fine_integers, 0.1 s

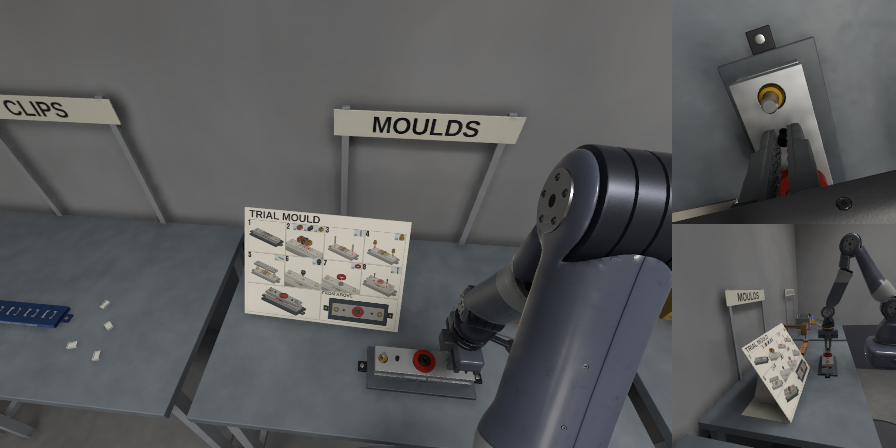R 374 -9 81, 0 0 -100, -99 -14 0, 9. Base. Camera 21 173 796, 70 17 -69, 24 -97 0
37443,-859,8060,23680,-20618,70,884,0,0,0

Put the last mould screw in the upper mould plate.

37421,-848,7512,23682,-20625,79,0,-12,1,0
